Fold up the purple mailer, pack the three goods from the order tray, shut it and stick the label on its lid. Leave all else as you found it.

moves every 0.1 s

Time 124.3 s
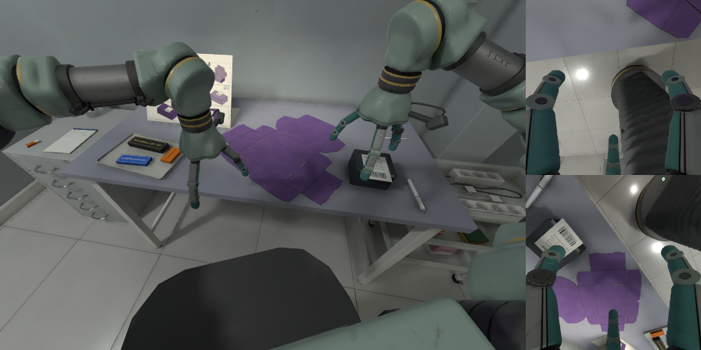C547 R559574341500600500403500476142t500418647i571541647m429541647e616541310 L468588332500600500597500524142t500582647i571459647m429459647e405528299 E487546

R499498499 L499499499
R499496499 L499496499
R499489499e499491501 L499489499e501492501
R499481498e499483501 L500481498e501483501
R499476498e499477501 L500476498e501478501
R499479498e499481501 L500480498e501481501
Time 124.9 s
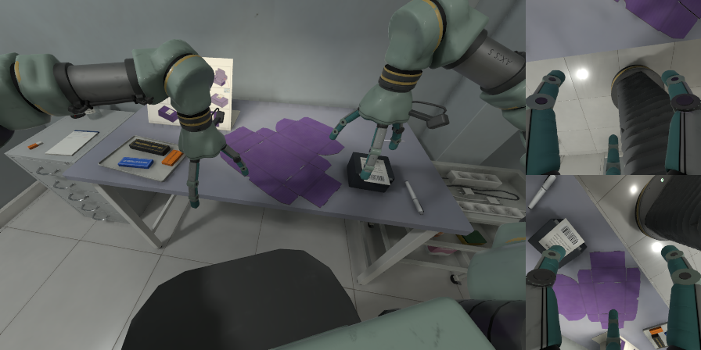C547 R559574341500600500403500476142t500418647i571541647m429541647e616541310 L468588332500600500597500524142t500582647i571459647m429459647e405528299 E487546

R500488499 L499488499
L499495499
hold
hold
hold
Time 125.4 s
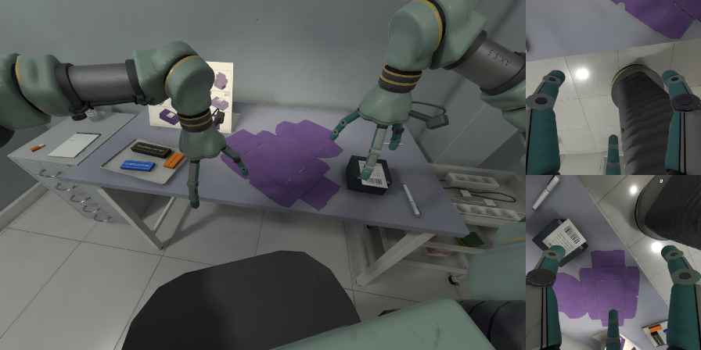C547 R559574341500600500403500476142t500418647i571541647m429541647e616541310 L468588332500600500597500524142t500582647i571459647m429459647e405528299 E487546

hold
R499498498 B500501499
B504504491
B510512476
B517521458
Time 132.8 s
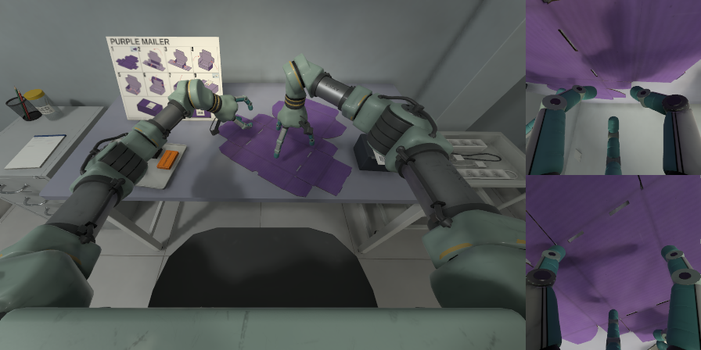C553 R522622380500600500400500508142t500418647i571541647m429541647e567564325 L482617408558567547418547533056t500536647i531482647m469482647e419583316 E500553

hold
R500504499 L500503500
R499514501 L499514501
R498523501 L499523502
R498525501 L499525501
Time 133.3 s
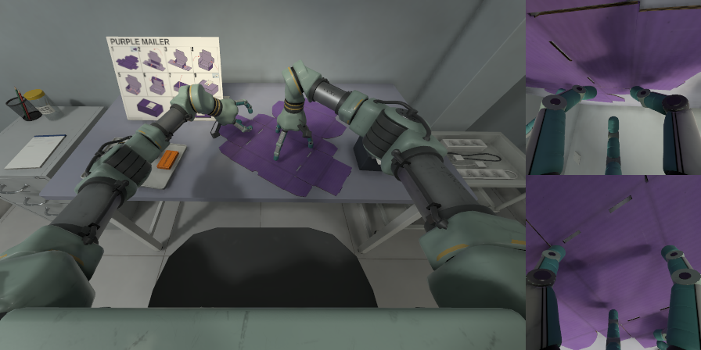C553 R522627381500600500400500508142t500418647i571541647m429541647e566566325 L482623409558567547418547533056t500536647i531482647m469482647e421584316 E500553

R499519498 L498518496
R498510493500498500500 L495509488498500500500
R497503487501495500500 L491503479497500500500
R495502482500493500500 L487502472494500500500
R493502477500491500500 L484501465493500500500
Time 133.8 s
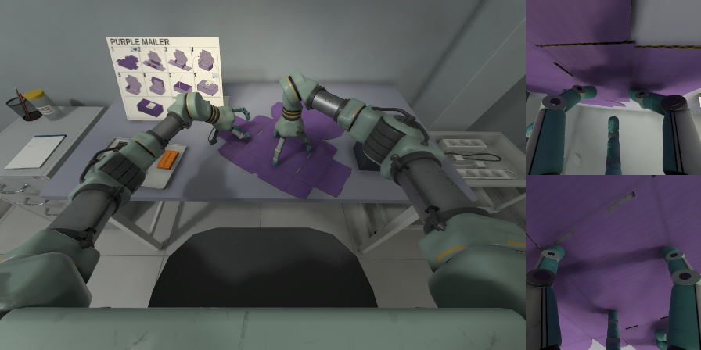C553 R521630378500600501400500503142t500417646i570542647m428541646e567570324 L479626404558568545418548532054t500533646i531482647m469482647e417588313 E500553

R491502472500490500500 L480501457491500501500t500504501
R491502470500489500500i502499500 L480500453491500501500t500505501
R491502472500489500500t500502501i502498500 L481500455492500500500t500506501
R493502475500490500500i502498500 L484500460492500500500t500506501
R493502477500491500500 L485500463493500500500t500506501
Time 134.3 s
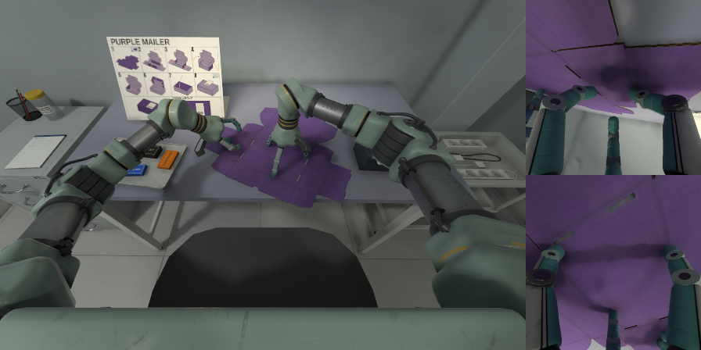C553 R517630367499600501401500488142t500417646i571542647m428541646e572571323 L471626386557573537418551526054t500534646i531482647m469482647e401589305 E500553

R493502477500491500500i502498500m501500501 L485500463492500500500t500507501
R493502476500491499500 L485501462493500500500
R493502475500490499500t500502501 L485501461492500500500t500507502
R493502475500490500500m501499500 L485501460492500500500t500508502
R493503476499491500500i501498500 L486501460492500500500
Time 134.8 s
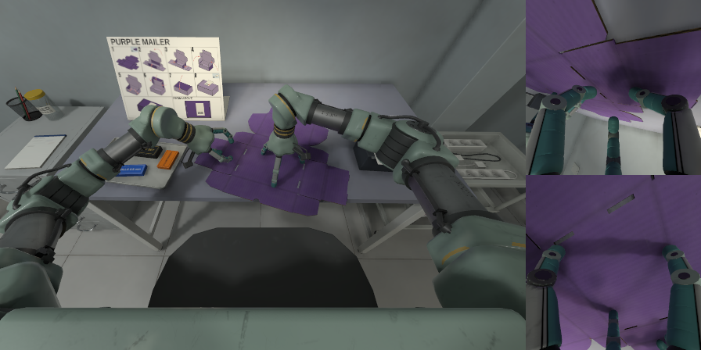C553 R514630358500600501403500474142t500418647i572542647m429541647e575572322 L465625370558576530418554521055t500534646i531482647m469482647e391589297 E500553

R493503476499491500500t500502500 L487501461492500500500
R493502477500491500500i500497500 L488501462493500500500t500509502
R493502477500491500500i500498500 L488502462493500500500
R493502475500491500500 L488502459492500500500
R491502471500489500500 L486502453491500500500t500509501
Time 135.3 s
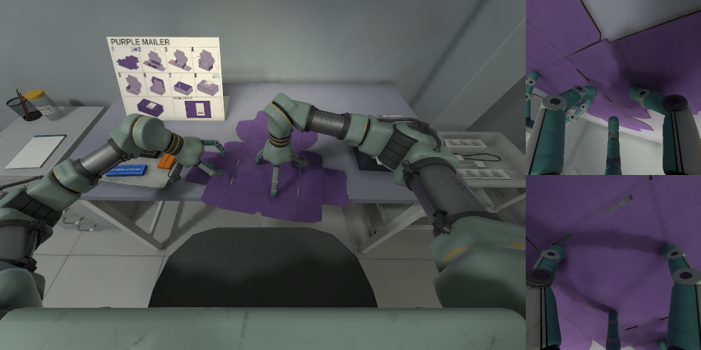C553 R510630349500600501407500462142t500418646i572540646m428541646e575572322 L460625354558578523418555516055t500534646i531482647m469482647e382587289 E500553

R490502470500488500500m502499501 L486502450490500500500
R491502472500489500500i500499500 L488502453491500500500t500510501
R493502477500491500500 L490502461492500500500
R495502481500493500500t500501501 L493502468494500501500t500511502
R497502486500495500500 L495502477495500501500
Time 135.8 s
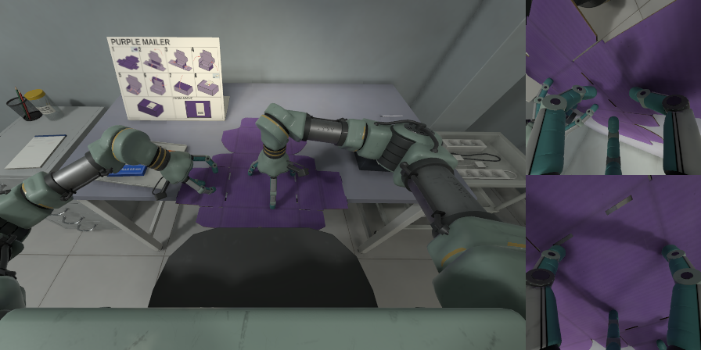C553 R506630340500600501414500449142t500419647i572541646m429541646e575573322 L456625337558580515418557511055t500535646i531482647m469482647e374585280 E500553

R499502491 L497502485
Ri499499501 Lt500511502
Lt500512502
hold
hold
R502503498m502498501 L499487498t500504501i496502500m505502500
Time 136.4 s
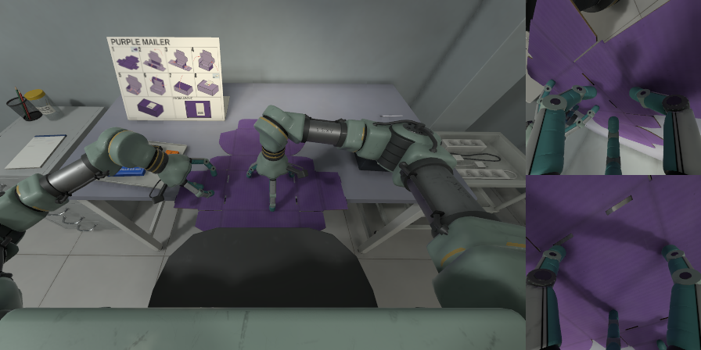C553 R506630338500600501415500448142t500419647i571541646m429541646e574573322 L456625335558581514418557510055t500535646i531482647m469482647e373585278 E500553

Rt500499500 L498474501499500499500t500502501
L491470514501502492500i496502500
R502503498 L485477529502505485500t500495499i497502499m503502499
L478489542503507479500t500487496i487507495m512507495
L476496548504508476500t500495500i499501500m501501500
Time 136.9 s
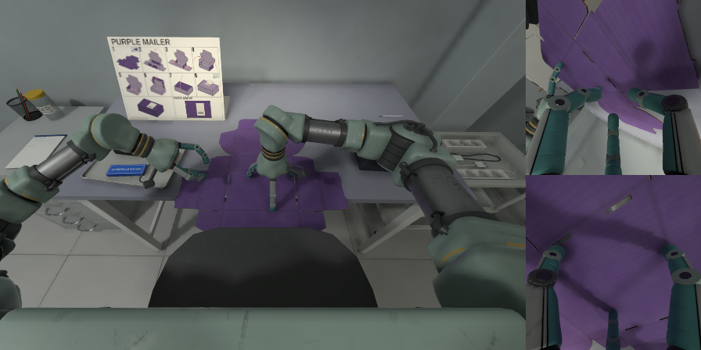C553 R506630338500600501415500448142t500418647i572540646m429541647e575573322 L451616345571569511430570515038t500530645i522487644m478487644e372583279 E500553

R502502497505500500500i498500501 L477501551505508475500
R502500496510500500500 L481504551505507476500t500495499i494503498m506504498
R502498495516500500500 L489508551505506479500t500500501i503498501m497498501
R502497494518500500500t500500499e503489502 L497510546504505483500
R502496494519500500500e503485503 L502508532503503490500
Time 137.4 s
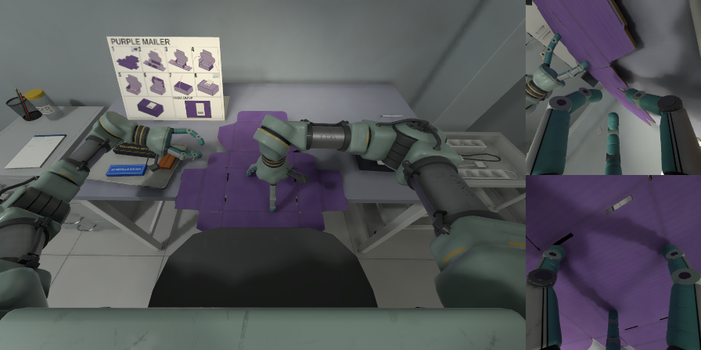C553 R506629337500599514415507448142t500418647i572541647m429541647e576571322 L445618365590544507456586525039t500529646i523486646m477487646e384589291 E500553

R502497495517500500500e501482504 Lt500501500
R502499496512500500500e500490502
Re500495501
Ri497499501
hold
L501499499500500500500
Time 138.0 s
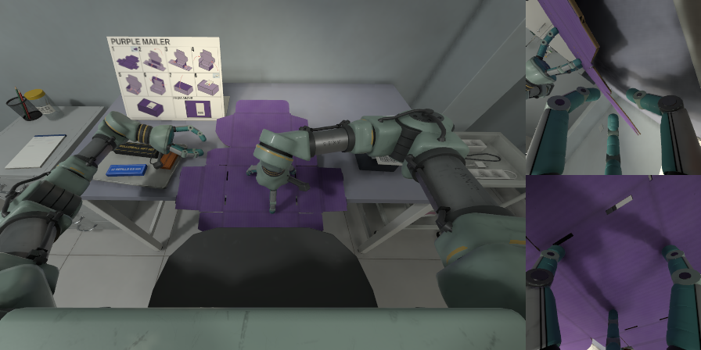C553 R506627337500596529415515450142t500418646i571541647m429541647e576566323 L445619369591540506460587527044t500530646i526485646m474485646e388589295 E500553

Rt500500501 L501499499
hold
L504499499t500496500i497502500m503502500
Rm502500501 L517499499500503501500i496502500m504503500
L532499500500507502500t500495500i496502500
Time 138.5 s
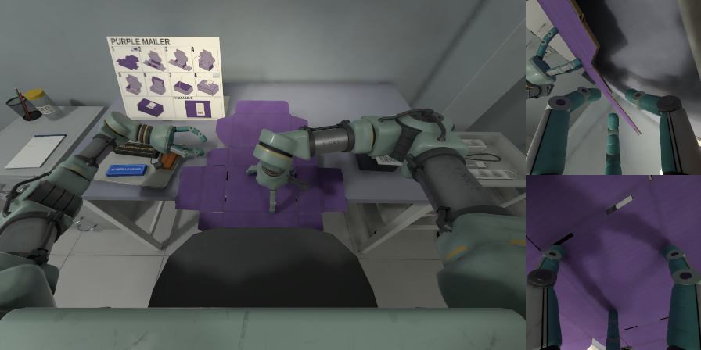C553 R506627337500596528415515450142t500418647i571541646m429541647e576566323 L446619369591540506460587527039t500527646i524486646m476486646e389589295 E500553

Rm501500501 L544499500500509503500t500495500i496502500m504502500
L547499499500510503500t500496500i496502500m504502500
L544500498500508503500t500496500i496502500m504502500
Rt500500499 L540499497t500496500i496503500m504502500
L533500497500503501500t500496500i496503500m504502500
